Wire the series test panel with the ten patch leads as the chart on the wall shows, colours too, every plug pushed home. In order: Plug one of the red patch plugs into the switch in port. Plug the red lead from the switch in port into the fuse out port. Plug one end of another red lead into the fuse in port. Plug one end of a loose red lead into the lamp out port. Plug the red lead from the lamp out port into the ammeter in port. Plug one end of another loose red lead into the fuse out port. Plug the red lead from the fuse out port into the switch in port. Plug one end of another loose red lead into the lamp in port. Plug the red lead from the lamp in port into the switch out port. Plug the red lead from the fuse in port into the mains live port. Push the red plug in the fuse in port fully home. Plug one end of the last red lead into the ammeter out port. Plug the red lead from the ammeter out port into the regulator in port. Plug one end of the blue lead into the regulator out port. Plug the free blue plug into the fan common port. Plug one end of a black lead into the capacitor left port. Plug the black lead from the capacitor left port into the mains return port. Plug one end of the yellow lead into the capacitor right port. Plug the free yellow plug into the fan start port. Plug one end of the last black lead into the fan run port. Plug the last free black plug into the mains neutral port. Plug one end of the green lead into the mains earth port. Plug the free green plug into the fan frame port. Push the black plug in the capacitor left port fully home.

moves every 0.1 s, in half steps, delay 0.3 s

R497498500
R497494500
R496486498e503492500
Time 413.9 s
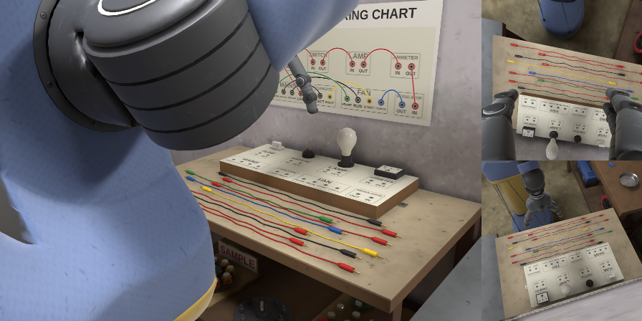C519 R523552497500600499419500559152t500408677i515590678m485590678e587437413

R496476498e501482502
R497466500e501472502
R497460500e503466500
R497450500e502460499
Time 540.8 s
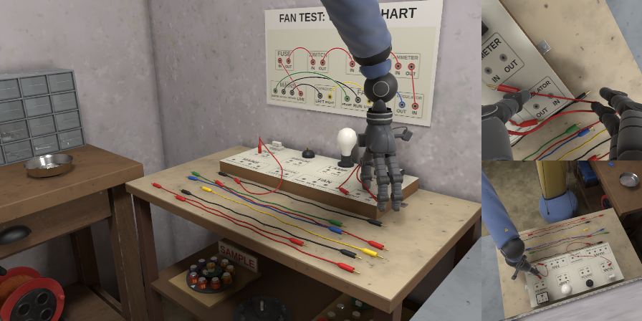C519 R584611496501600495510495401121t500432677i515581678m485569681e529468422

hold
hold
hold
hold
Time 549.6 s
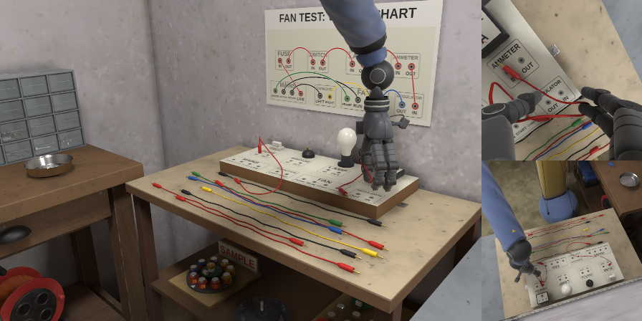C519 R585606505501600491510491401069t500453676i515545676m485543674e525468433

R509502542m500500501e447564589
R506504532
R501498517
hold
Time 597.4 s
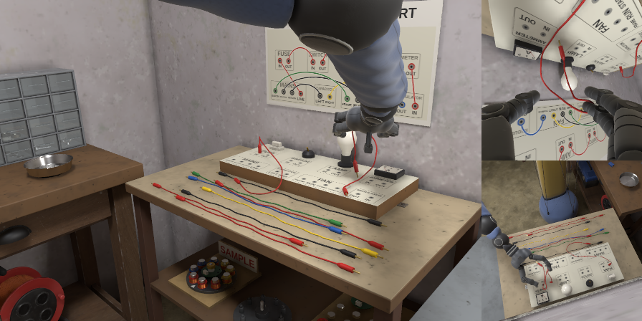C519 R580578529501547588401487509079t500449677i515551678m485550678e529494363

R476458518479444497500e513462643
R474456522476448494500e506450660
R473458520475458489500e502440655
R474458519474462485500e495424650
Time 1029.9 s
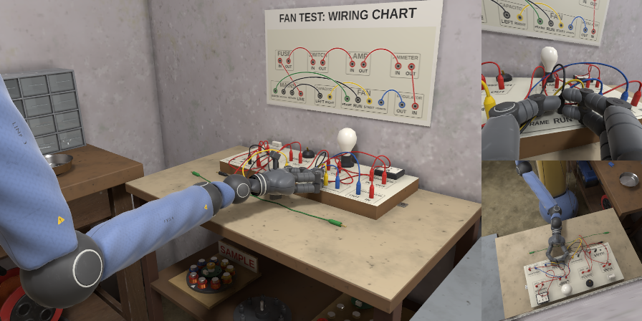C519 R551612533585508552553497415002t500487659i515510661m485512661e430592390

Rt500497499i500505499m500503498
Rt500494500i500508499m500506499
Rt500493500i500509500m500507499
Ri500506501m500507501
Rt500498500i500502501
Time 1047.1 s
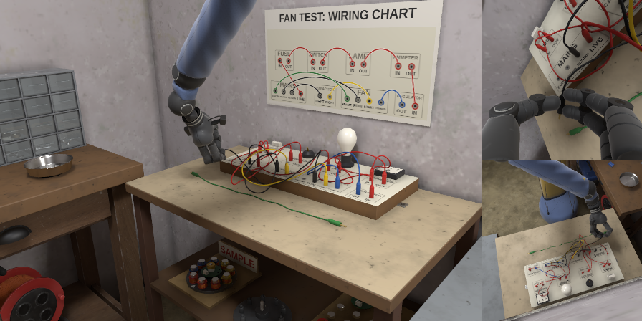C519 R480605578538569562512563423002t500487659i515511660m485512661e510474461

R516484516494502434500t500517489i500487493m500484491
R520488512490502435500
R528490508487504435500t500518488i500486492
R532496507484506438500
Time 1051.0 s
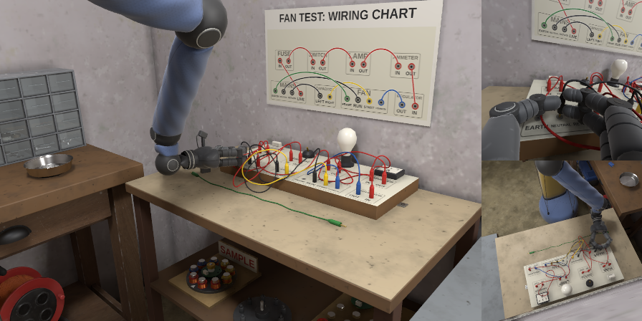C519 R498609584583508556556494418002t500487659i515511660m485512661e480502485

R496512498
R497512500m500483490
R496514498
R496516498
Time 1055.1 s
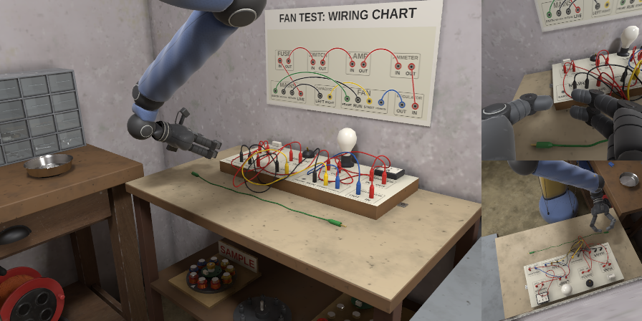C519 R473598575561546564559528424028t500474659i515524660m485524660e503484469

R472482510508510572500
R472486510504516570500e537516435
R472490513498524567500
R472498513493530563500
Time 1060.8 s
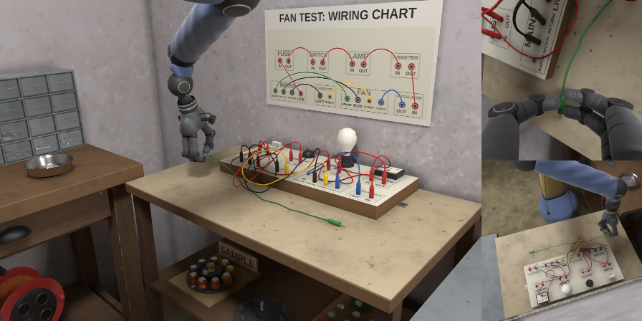C519 R469610582525592529467536413003t500486658i515511660m485513660e500484472

R525480508508464441500t500508496i500493497m500492497e479466534
R523478509505468438500
R523478509504474436500t500509495i500493496m500492496
R523480509502482433500t500510494i500492495m500491495
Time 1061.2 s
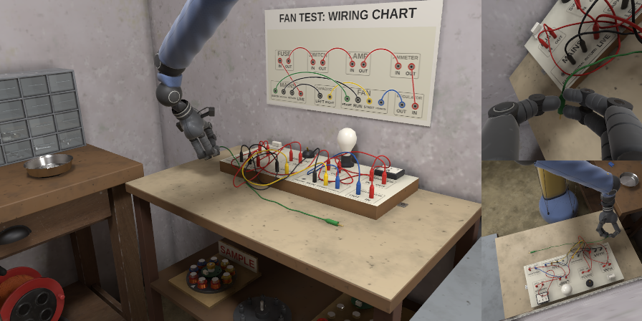C519 R476606584545577545508547412003t500486658i515511660m485513660e500478474

R522482510501488429500
R522488510498492429500t500511493i500491495m500490495
R522496510496498433500
R519504507495502441500
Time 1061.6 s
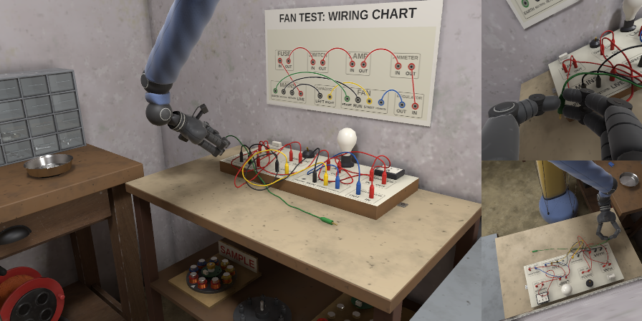C519 R484600587569544558548532418003t500486659i515511660m485513660e486476488

R514514504497504453500t500513492i500490494m500489494e449604504
R511520501499504467500e463576500
R510522497500504482500e473546505
R505516496501502492500t500514491i500489493m500488493e478522508
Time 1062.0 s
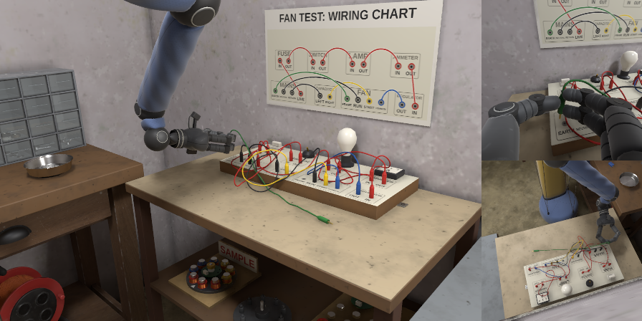C519 R489600590580515558558505418003t500486659i515511660m485513660e475496491

R497510497499500496500
R497502500500500497500
Rt500515490i500488493m500487493
hold
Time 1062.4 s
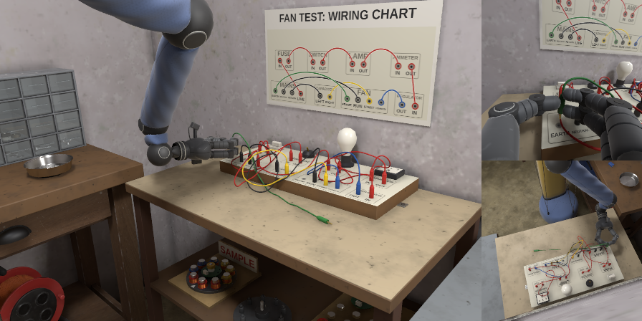C519 R491604589582508557557500418003t500486659i515511660m485513660e471503491

R497498497t500516489i500487492m500486492
hold
hold
Rt500517489i500486492m500485492
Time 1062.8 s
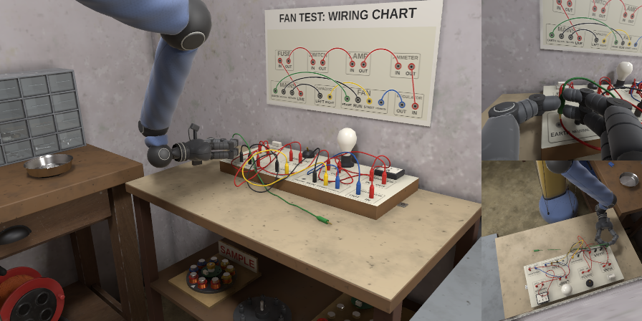C519 R491604589582507556557500418003t500486659i515511660m485513661e471503491

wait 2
R504498492497500500500
R510500484494500500500
R508506488
R500510497
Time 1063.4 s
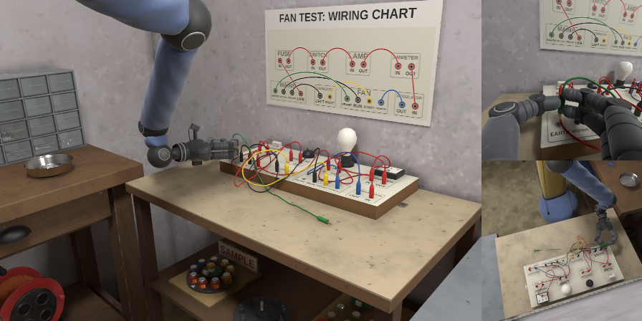C519 R491604589582507556557500418002t500487659i515511661m485513661e471503491

R494508500
R494506500
R493504501
R488500505
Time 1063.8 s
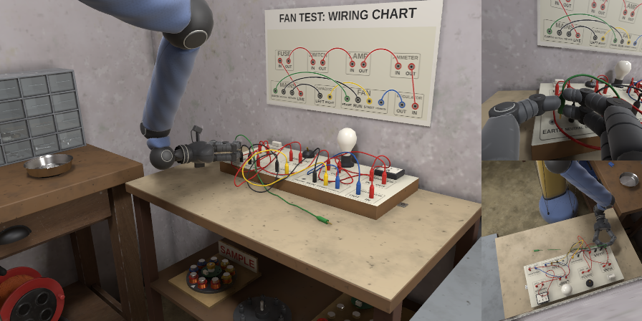C519 R493607587582508556557498418002t500487659i515510661m485513661e471503491

R482498510
R478496514
R478496514
R479498512
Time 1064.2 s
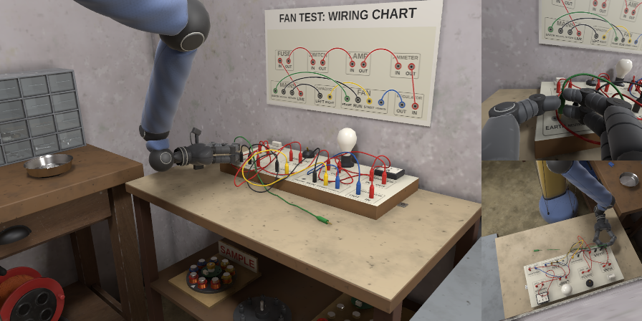C519 R491608589582508556557498418002t500487659i515510661m485513661e469504492

R481498511
R482496510
R490490503
R497486497
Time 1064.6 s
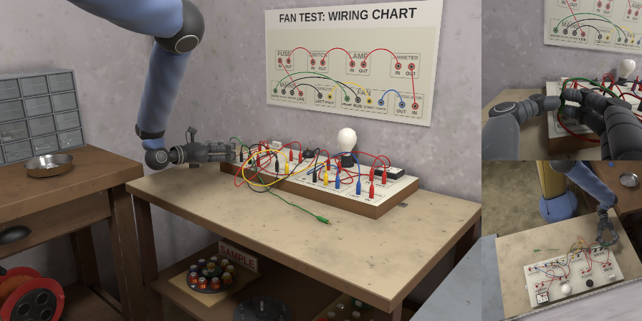C519 R487608592582508556557498418002t500487659i515511661m485513661e466505494

R509482492
R514482488
R516488484
R513492484
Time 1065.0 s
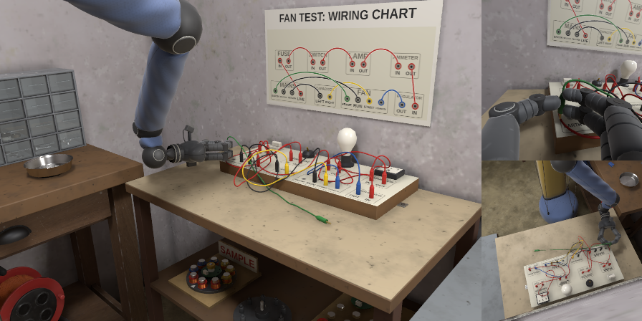C519 R486606592582509556557498418002t500487659i515511661m485513661e467504494

R507494489
hold
hold
hold
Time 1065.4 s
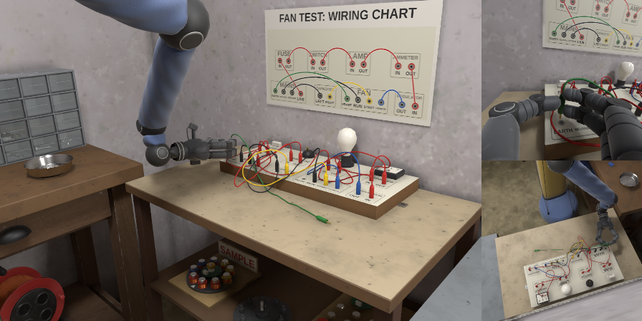C519 R490604590582509556557498418002t500487659i515511661m485513661e471503492

hold
R495502497
R495508497
R496508498
R497508500
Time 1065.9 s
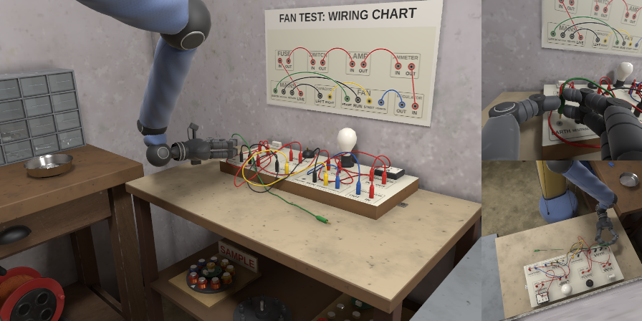C519 R490605589582508556557498418002t500487659i515511661m485513661e471503492

R498506501
R501504502
R501502502
R500500500
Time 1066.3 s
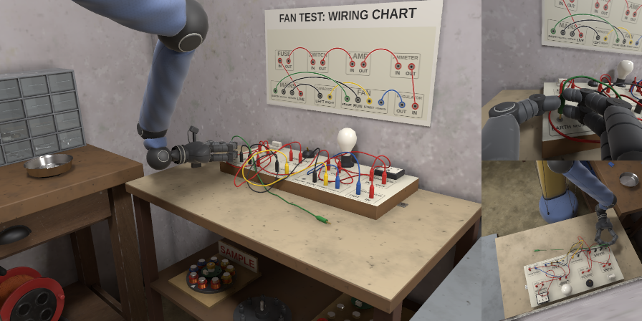C519 R490607590582508556557498418002t500487659i515511661m485513661e469504493

R497500500
R496502498
R496502498
R496502498
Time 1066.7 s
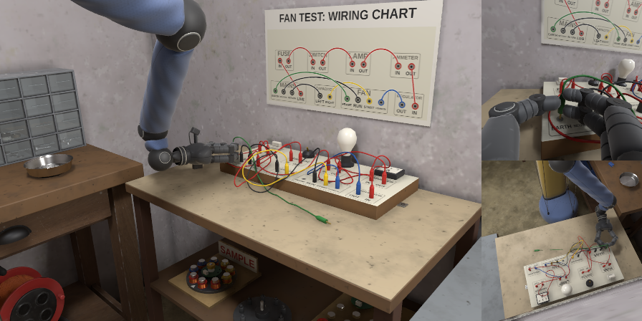C519 R491608590582508556557498418002t500487659i515511661m485513661e468504493

hold
hold
hold
R496504498
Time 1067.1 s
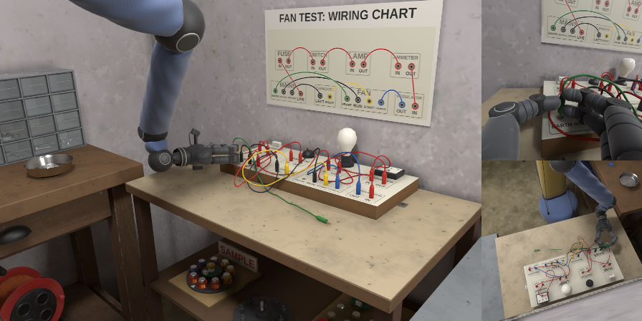C519 R491609590582508556557498418002t500487659i515510661m485513661e467504493

R496508498
R496512498
R497512497t500518488i500485491m500484491
R497512497
R497516497
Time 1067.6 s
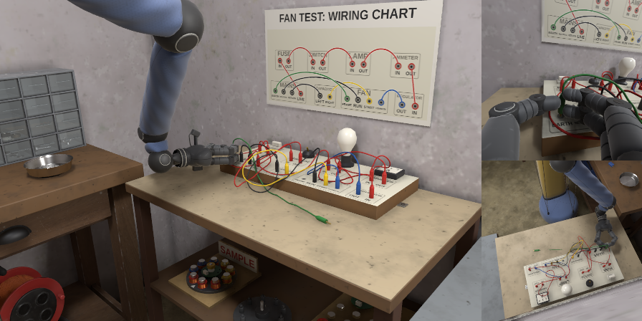C519 R491610590582508556557498418002t500487659i515510661m485513661e466505494

R497518497
R496514498
hold
hold
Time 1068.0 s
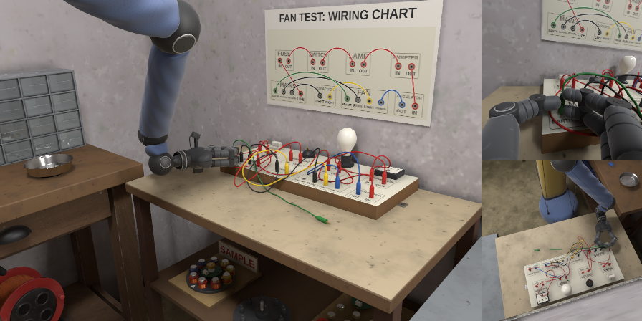C519 R491612590582508556557498418002t500487659i515510661m485513661e464506495

R496506495
R496500495
R496498495
hold
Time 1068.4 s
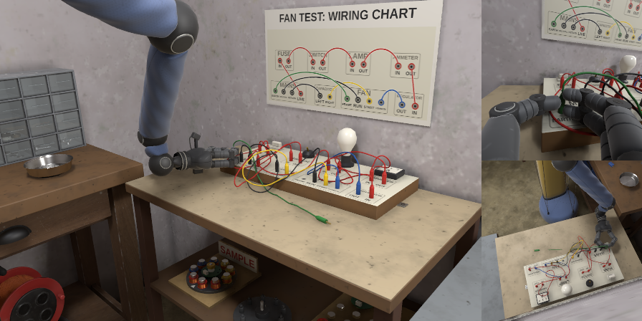C519 R491612590582508556557497418002t500487659i515510661m485513661e464505495

hold
Rt500516489i500487492m500485492
Rt500507494i500495495m500493495
Rt500497499i500504498m500502498
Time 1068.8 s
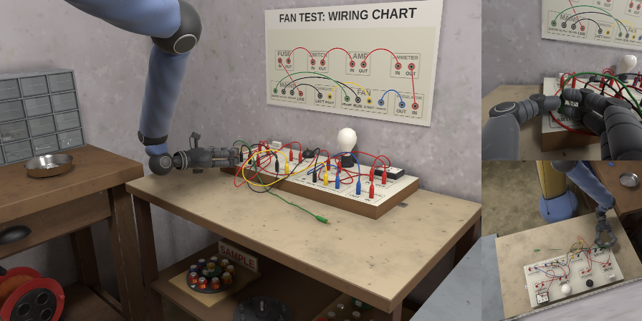C519 R491612590582509556557497418002t500487659i515510661m485513661e465505494

Rt500494499i500508499m500505499
Rt500493500i500509500m500506499
Ri500506501m500507500
Rt500498500
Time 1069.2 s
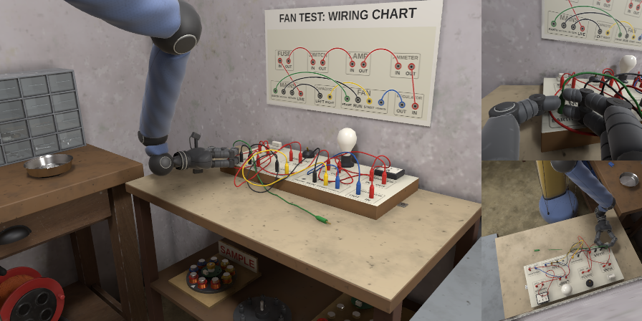C519 R491612590582509556557497418004t500486658i515512659m485513660e465505494

Rm500504501
Ri500499500m500503501
hold
Rm500502501
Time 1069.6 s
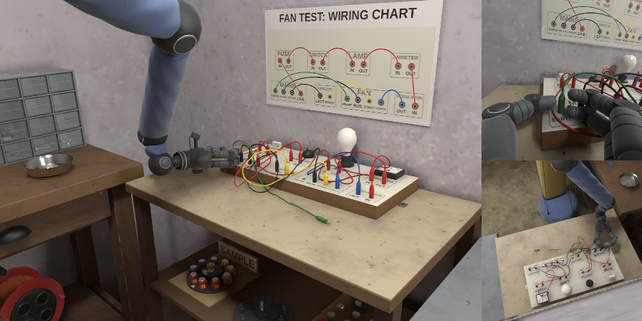C519 R491612590582509556557497418016t500480658i515518660m485519659e465506494

hold
Rm500501501
R493498495
R487498490m500500501
R475492482
R461484472m500499500
R449478467498500504500m500498500
R442476468495500509500e545524454
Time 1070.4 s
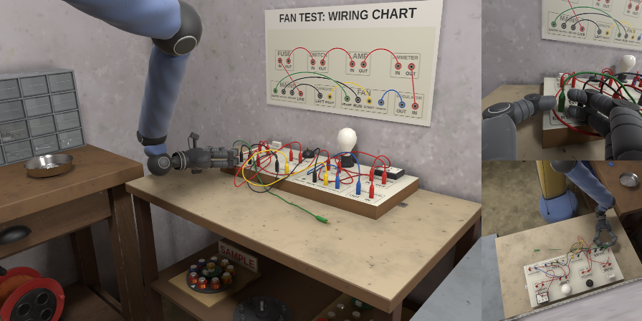C519 R489612589582509556557497418016t500480658i515518660m485520661e467507492

R437470469489500515500t500494500i500507500m500505499e556520445
R436462470485500520500e560522434
R448452473495500525500e563510434
R471450469513500528500
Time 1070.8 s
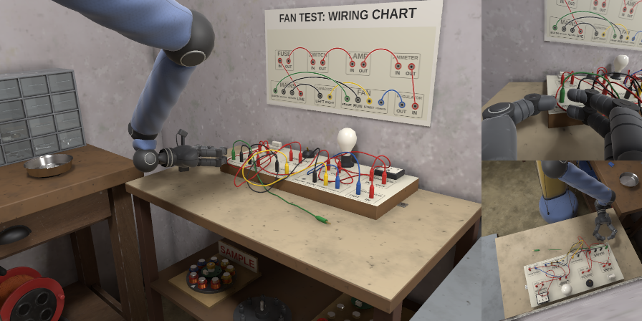C519 R478608582582516556557498418016t500480658i515518660m485519661e478514480

R492452462530502535500
R505456459539506546500
R514460454542508551500
R518464453541510552500
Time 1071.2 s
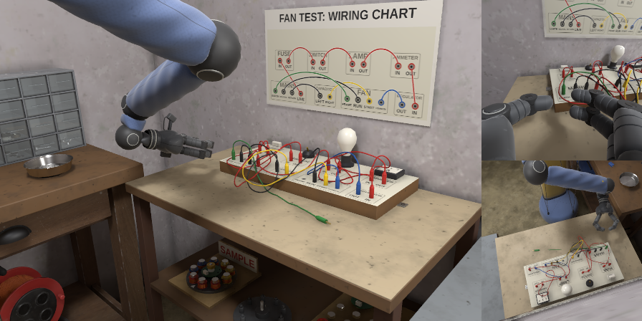C519 R469599575577532556555512417028t500474658i515524660m485524660e492515465

R520468452538510554500
R523472452535512554500
R525472453532516554500
R525476453532518554500e551400449
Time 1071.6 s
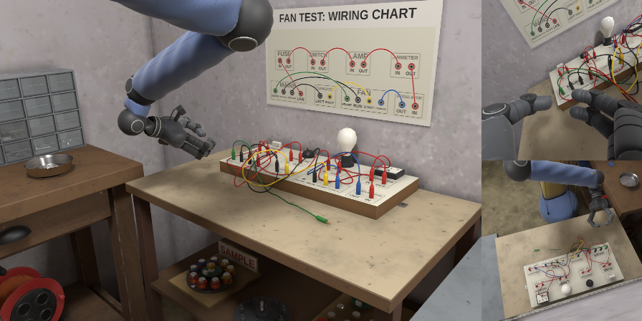C519 R472592566567542562536555425028t500474658i515525660m485524660e508492458

R530478451531520555500e548410439
R531478450528520555500e545426426
R533478449528522555500e547450406
R534480448526526556500e546484383
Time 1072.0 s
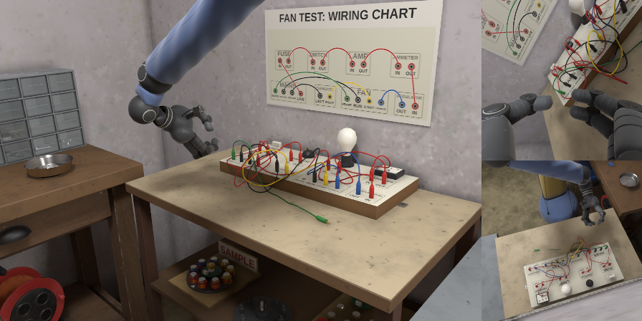C519 R477587556557549566504578438028t500474658i515525660m485524660e517476450

R537484445525530558500e545502371
R537484445524532556500
R539486447521534553500
R542490447518538553500e520518384
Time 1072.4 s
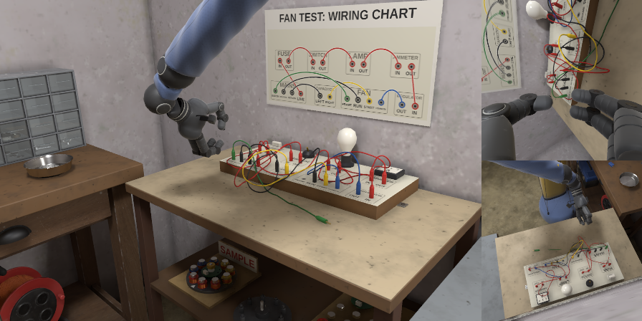C519 R486584544546558567454580462028t500474658i515525660m485524660e529468422

R544494447517540551500e513508398
R543494448514542548500e508504413
R543496448510544546500e502504428
R545500451509548545500e502502441
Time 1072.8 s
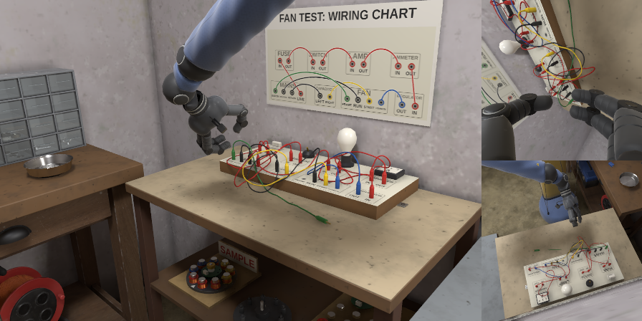C519 R495582532539566564418556492028t500474658i515525660m485524660e534472397

R547502453506550542500e501498455
R545506454504552539500e501496470
R545508457502554537500e499496483
R546510459501556533500e501498489
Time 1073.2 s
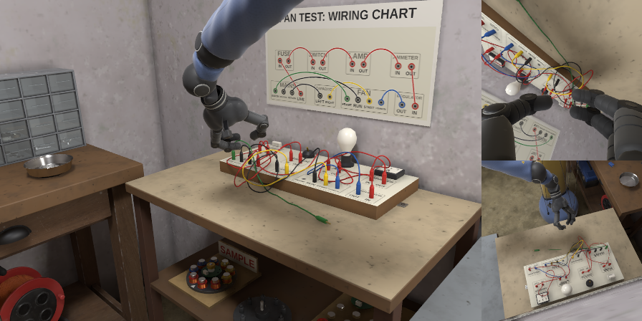C519 R506583520536574557407524528028t500474658i515525660m485524660e534472384

R546514461500556531500
R544516466499558530500
R543518467498560528500
R542520470498562525500e499502524
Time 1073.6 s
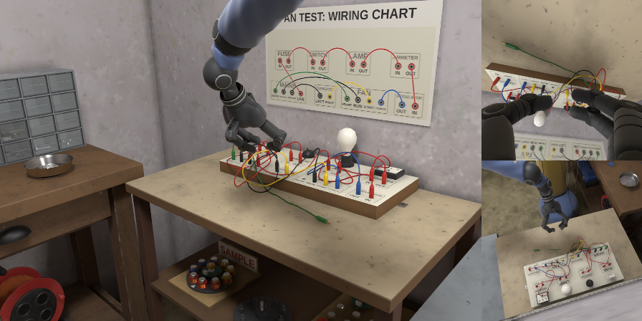C519 R515585511535582546420501560028t500474658i515525660m485524660e534472380

R542522472498564523500
R541524474498564523500
R539526475497564521500
R539528478497566521500e498504538
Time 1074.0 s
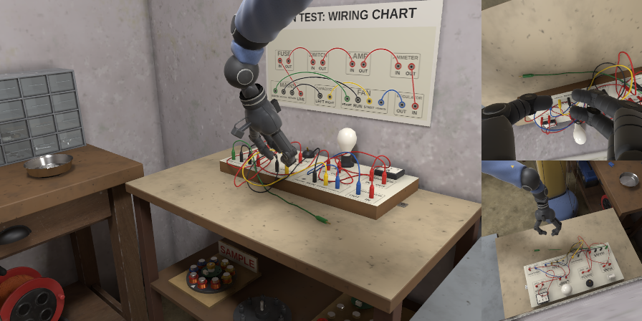C519 R527591502533590528463485592028t500474658i515525660m485524660e534473383

R537532482495566519500e499502540
R537532482497566518500e495516538
R534536482496566517500e494526534
R534538482496566517500e493530535
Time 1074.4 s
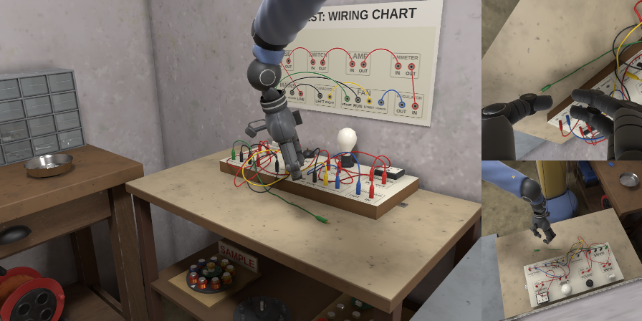C519 R536598496527596511515485598028t500474658i515525660m485524660e534475390

R528540487494562515500e491532533
R519536489495550512500e492530531
R512530493496536508500e492526525
R506524495498524504500e494520518
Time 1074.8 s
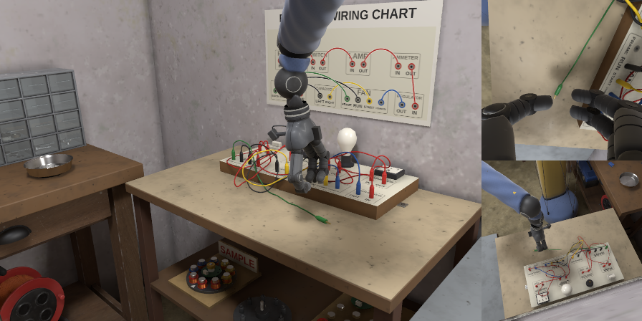C519 R544607492515599497562493578028t500474658i515525660m485524660e533480396

R503516497500514503500
R502510499
R500504500500502500500
hold
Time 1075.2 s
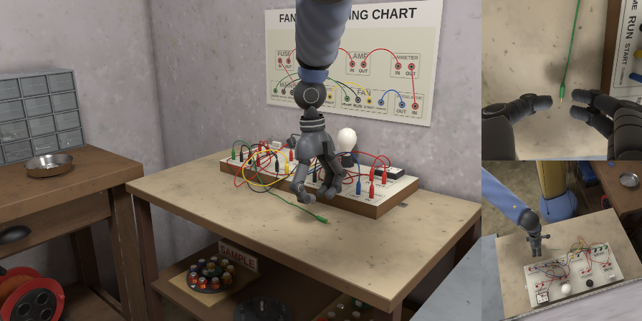C519 R547614491507599491580499560028t500474658i515525660m485524660e532484400

hold
hold
hold
hold
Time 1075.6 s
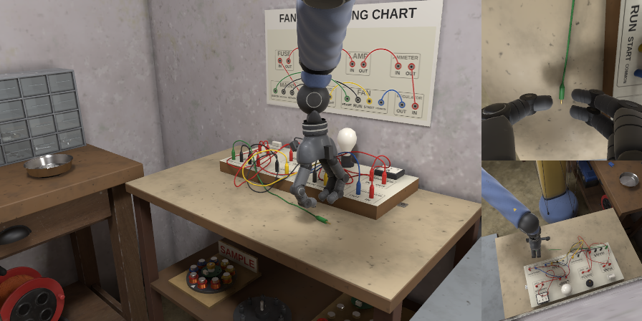C519 R547616491506599491581500558028t500474658i515525660m485524660e531485400

R497518500t500506500i500495500m500495500
R498538501
R498536501i500495500
R498524501t500503500i500495500m500495500
R497518497t500502500
R496514498t500499500i500500501m500501500
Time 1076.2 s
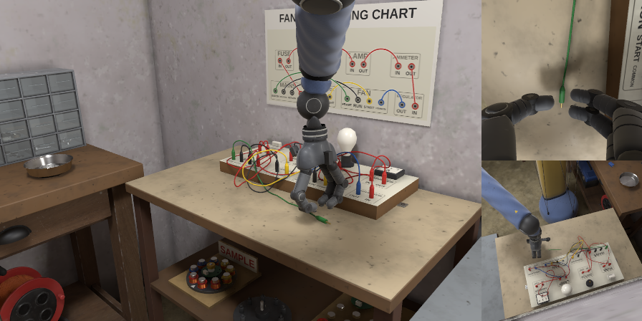C519 R547621491506599491581501558021t500478658i515522660m485521660e530487402

R497510500t500502498i500497499m500497499
R497508500t500501500i500499500m500499500
R497504500t500503498i500497498m500497499
R497500500t500506497i500494498m500494498
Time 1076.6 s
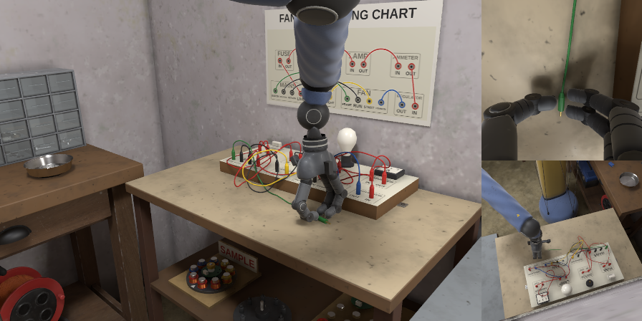C519 R547626491506599491581500558015t500480658i515518660m485518660e530491403

Rt500508496i500493497m500493497
Rt500511494i500490496m500490495
R497498500t500512494i500490496m500490495
Rt500513493i500490495m500489495
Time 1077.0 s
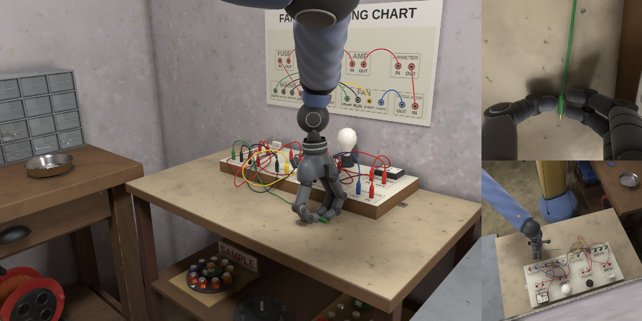C519 R548627491506599491581500558007t500484656i515513658m485514658e529491403

Rt500514493i500490496m500488495
Rt500514492i500489495
Rt500514492m500487495
Rt500515491i500488494m500487494
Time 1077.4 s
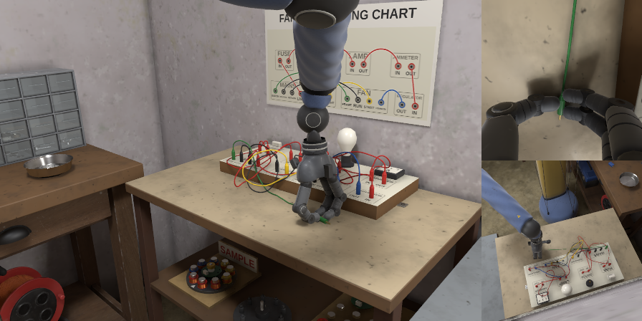C519 R548627491506599491581500558003t500486657i515511658m485513658e529491403

hold
hold
hold
hold
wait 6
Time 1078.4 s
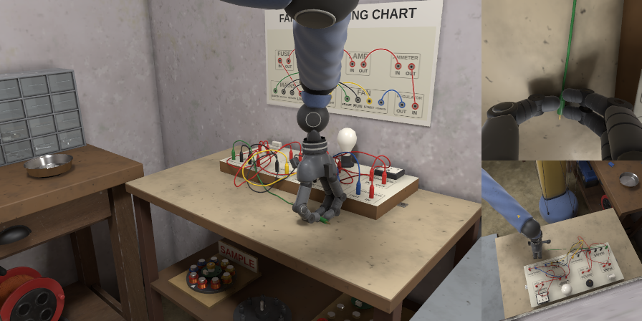C519 R548627491506599491581500558003t500486657i515510658m485512659e529491403

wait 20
R496494498
R496486498
R497474500t500516490m500486493
R497462500501500502500
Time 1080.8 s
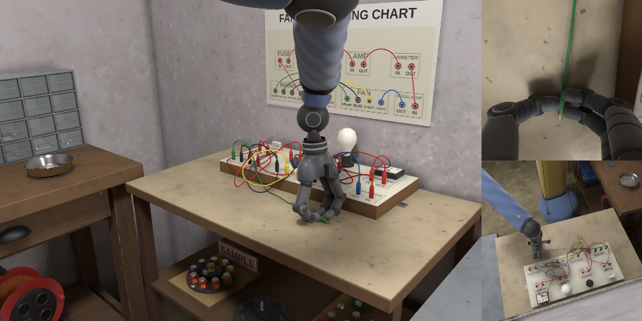C519 R548627491506599491581500558003t500486657i515510659m485512659e529491403

R493450504506502516500e506480485
R488444505511506532500e506480476
R487448503517506546500
R487458500524504553500
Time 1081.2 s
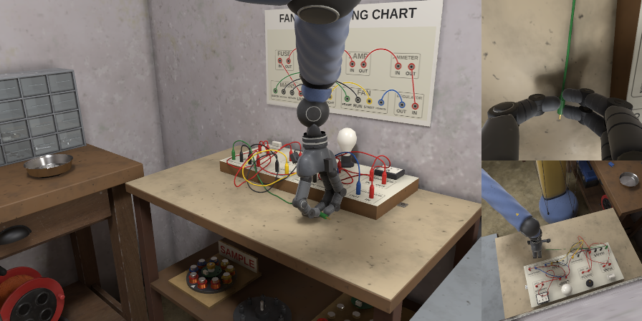C519 R547621491504600492581501558002t500487658i515510659m485512660e531488400

R488468502529504556500
R488472502533504558500
R487476503536504556500
R486480502541506552500
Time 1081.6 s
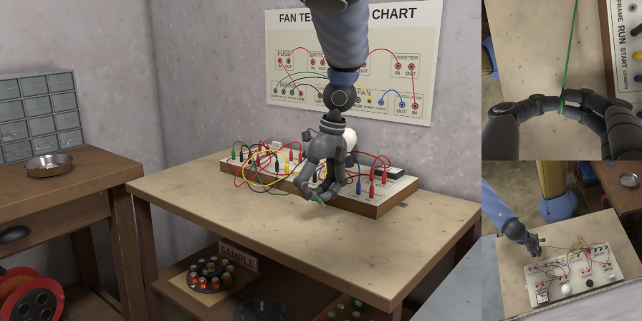C519 R544611493470595507580521557002t500487658i515510659m485512660e531488392

R484484503545506548500e486546502
R485486504550508544500e483552504
R484488509556512539500
R482490510557516533500
